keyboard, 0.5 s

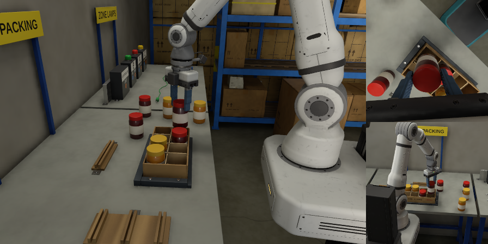R -1 317 854, 0 100 1, 68 1 -73, 53. Base. Camera 479, 1 41 91, 100 -2 0

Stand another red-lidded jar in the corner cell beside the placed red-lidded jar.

> f49 x11
